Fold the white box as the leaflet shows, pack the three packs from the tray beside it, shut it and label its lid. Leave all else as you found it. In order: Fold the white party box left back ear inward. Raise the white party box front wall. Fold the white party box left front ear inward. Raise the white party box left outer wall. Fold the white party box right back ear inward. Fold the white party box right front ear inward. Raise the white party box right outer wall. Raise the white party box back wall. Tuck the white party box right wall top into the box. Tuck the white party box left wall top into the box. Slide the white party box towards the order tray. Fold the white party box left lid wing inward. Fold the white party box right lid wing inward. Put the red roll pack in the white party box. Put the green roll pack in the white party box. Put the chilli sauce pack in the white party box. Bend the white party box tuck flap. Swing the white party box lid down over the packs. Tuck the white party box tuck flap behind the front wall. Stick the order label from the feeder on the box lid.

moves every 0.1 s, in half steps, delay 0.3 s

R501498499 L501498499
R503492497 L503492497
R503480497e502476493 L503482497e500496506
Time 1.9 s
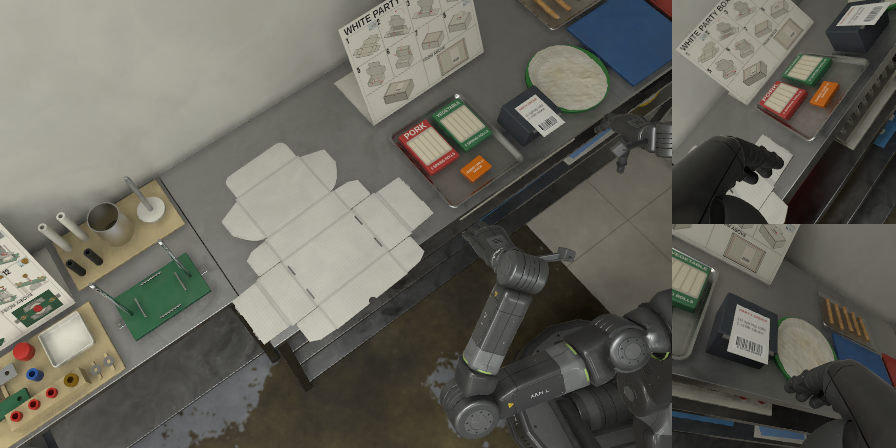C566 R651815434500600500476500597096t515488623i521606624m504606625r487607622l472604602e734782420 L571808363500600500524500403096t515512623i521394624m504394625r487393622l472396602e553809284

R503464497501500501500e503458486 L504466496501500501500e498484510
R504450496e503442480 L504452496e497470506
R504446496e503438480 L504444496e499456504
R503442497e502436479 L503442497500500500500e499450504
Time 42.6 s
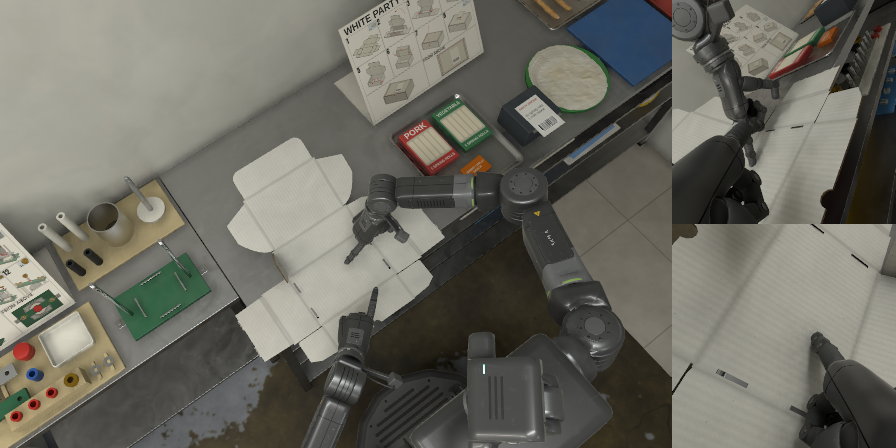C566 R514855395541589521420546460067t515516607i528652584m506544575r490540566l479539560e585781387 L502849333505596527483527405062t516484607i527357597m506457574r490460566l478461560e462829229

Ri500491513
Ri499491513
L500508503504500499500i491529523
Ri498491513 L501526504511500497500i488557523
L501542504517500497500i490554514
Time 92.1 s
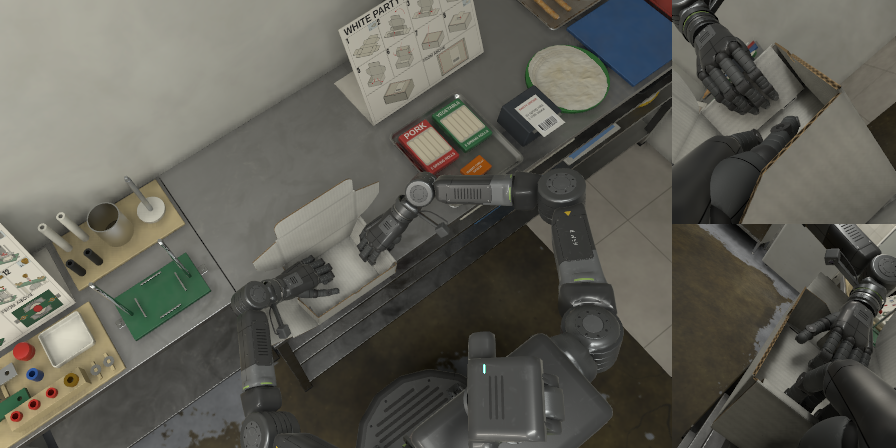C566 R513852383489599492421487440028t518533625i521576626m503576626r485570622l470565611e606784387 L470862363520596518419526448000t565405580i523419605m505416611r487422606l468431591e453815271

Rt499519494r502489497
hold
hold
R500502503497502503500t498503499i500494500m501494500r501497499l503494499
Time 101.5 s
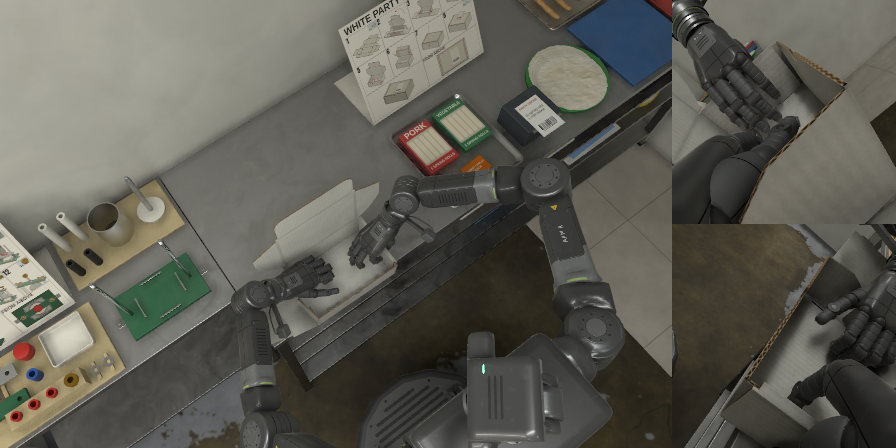C566 R513854383512599498420509440030t511538624i521557623m506608625r488620616l469612597e595779388 L470862364519596518419526448000t565405580i523419605m506416611r487422606l468431591e453815271

R504496499466502497500
R503500500472500497500
R503506500480500497500e480512494 Lm498502504
R503512500
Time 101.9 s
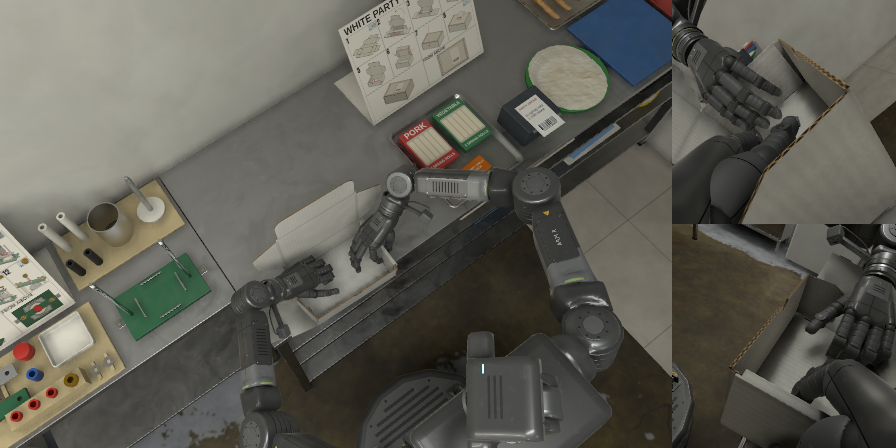C566 R514854382515595472419495441036t514539625i521559624m507621622r488620616l469612597e591785387 L470862363520596518419526448000t565405580i523419605m506416610r487422606l468431591e453815271

R504522501
R506530500
R506534500
R507538502
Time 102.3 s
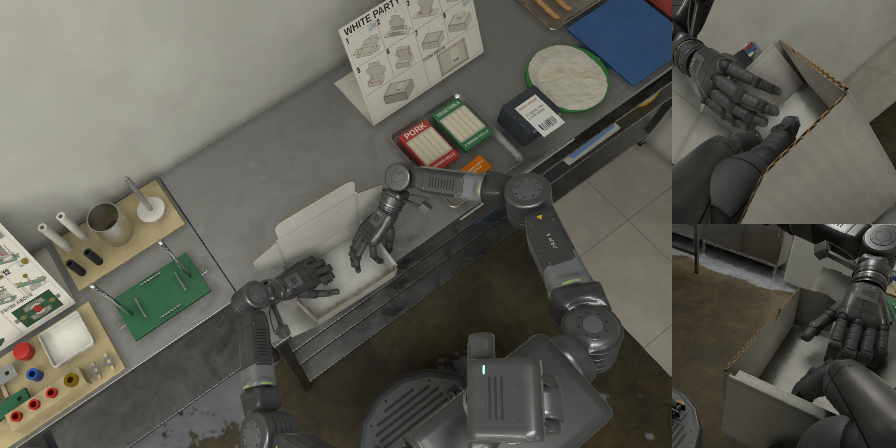C566 R514854381514592464420490442037t514537625i521557623m507621621r488620616l469612597e589787386 L470862363520596517418526448000t565405580i523419605m505416611r487422606l468431591e453815271

Rt502505498m500502499 Lm500501504
R508536500t501504498
Rt500504498i499487494
Rt500507497
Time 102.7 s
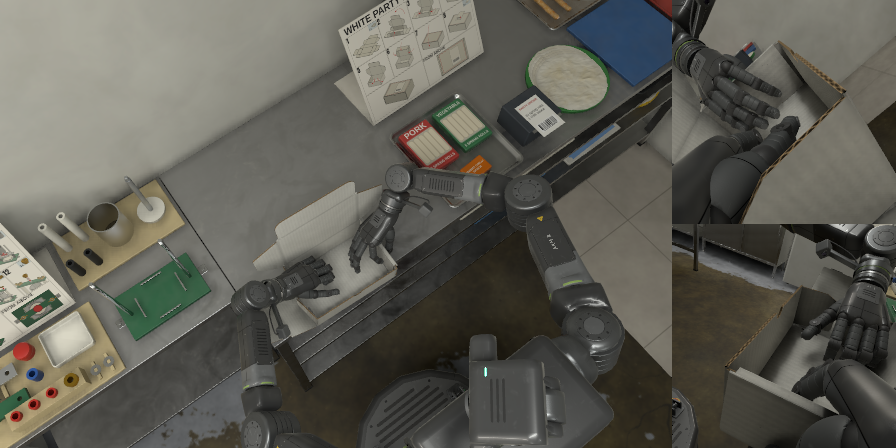C566 R514855381513593465420489441037t516537625i521557623m507621621r488620616l469612597e589787386 L470862363520596517418526448000t565405580i523419605m504416611r487422606l468431591e453815272

R510532502t500511496 Lm500501504
R510532502492500491500t500510497i499491496
R510526502501502496500t500503500i500497499 Lm500500504
R508518503510502502500t500499501i500501500
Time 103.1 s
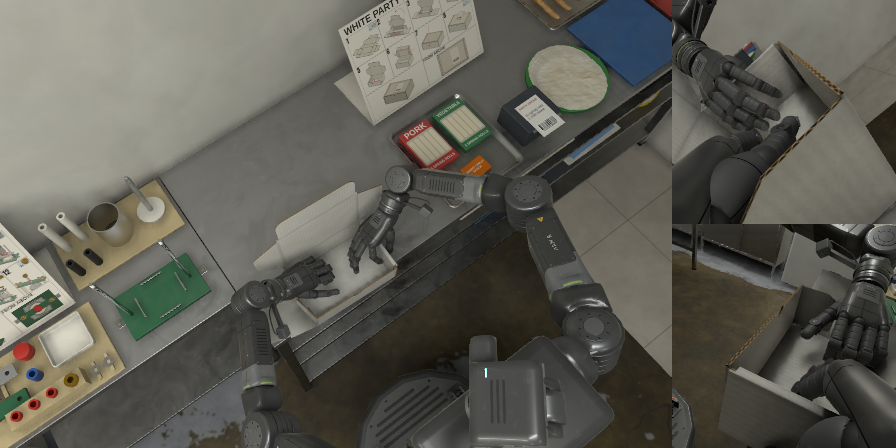C566 R513855381512593466420489441039t517535624i522555622m507623621r488620616l469612597e589788386 L470862363520596517418526448000t565405580i523419605m505416611r487422606l468431591e453815272

R507510502515502507500t499497501m500502499r500502499l500502499 L496532493492500500500
R507500499520502512500t499497500i500501500m500503498r500503498l500503498 L496526493490500501500e499494501
R504490499522504514500t500496500i500501500m500503498r500503497l500503497 L496516493487498504500
R500484500524504516500t500492500i500507500m500503496r500504496l500505495 L497506494487498507500
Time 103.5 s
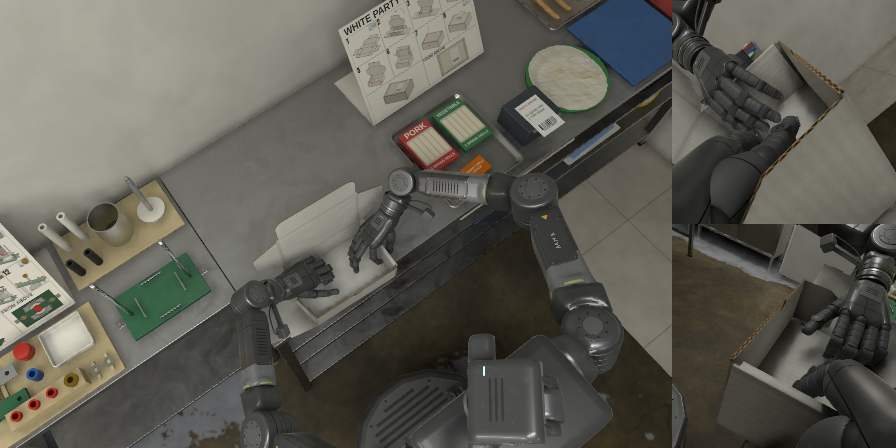C566 R513856382508596475420491441041t518534625i522558623m507623620r488621615l469612597e594786387 L470862363519597517418526448000t565405580i523419605m505416611r487422606l468431591e452815271

R497480500522502514500t499480500i500521502m499503494r500505495l501507493e535476505 L497496497487498510500
R497472500518502513500t498471500i499535501m498506492r500506493l500509491e530474505 L497486497487500510500
R496464501508504511500t498470499i499528501m498505491l500507492e523478503 L502468493490500510500
R497458503500504508500t499475498i499520500m498503494r500504495 L507450487493500510500
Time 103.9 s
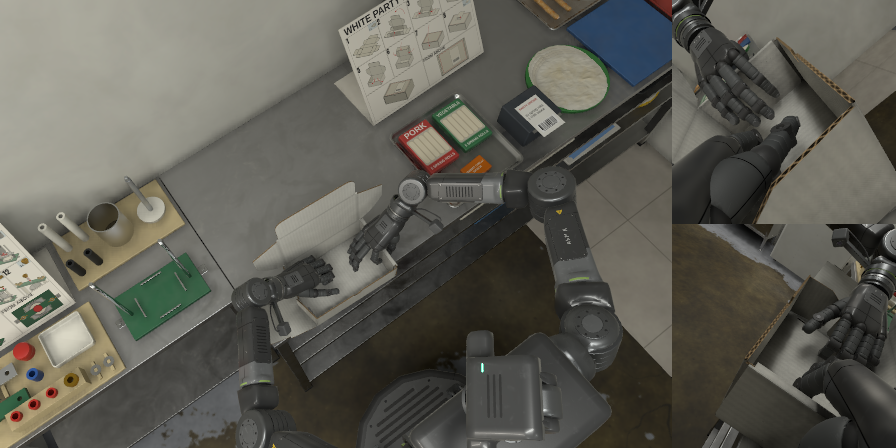C566 R513854383499599489419492442052t517528625i522563623m507626617r487625612l469616593e601784388 L469862363516598513418521447000t565405580i523419605m505415612r487422606l468431591e451813271

R496454501496504507500t500484498i499510500m499500498 L510432482494500508500m500500498
R494454500496504507500r500501499 L507428476493498507500m500500497
R490452496t500497499i500505499 L492416472496496507500m500500497
R486450491 L475410466496494507500
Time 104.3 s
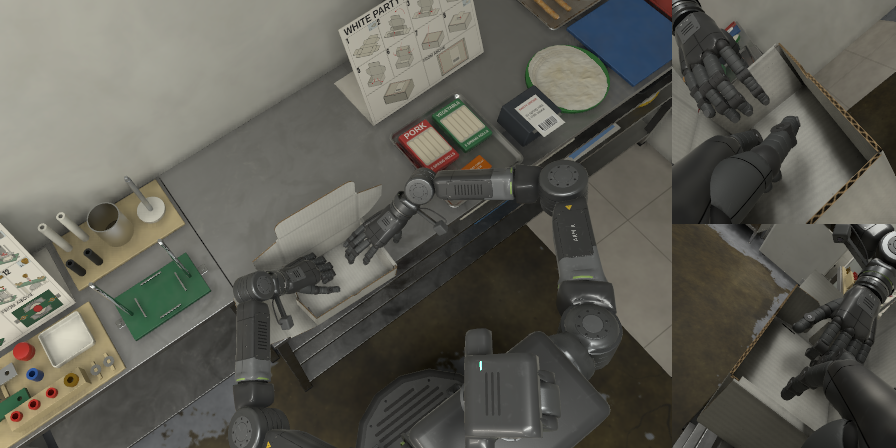C566 R512847384491599494418490443096t515493624i521599625m504631608r487630605l469624584e606779388 L470855361509599507417512446000t565405580i523419605m505416615r487422606l468431591e448810271

R482452484 L457414456496492504500
R478456480e484476504 L447430445496492504500
R472464477499500501500e479480504 L436454437499494501500
R466472474497500503500e475488502 L426470430501494499500
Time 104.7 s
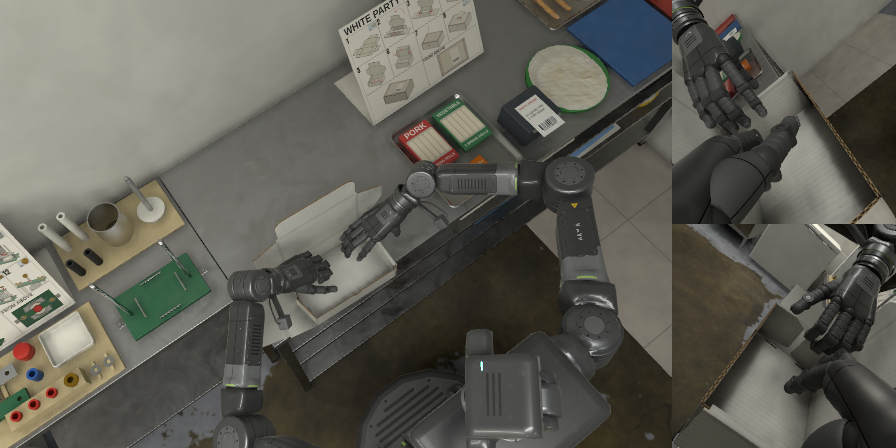C566 R510837383488599493418486445096t515488623i521605624m504630608r487631604l469625584e608776389 L467838355504600504418505443000t565405580i523419605m505416611r487422606l468431591e443804267

R462482473496500504500m500499501e466498502 L418482424500494497500
R459488475m500497502r500499501 L418484424500494497500
R473496481m500496503r500498502 L419488425500494497500
R489496491500500503500m500495504r500497503l501499501 L419492428501494499500e490476438
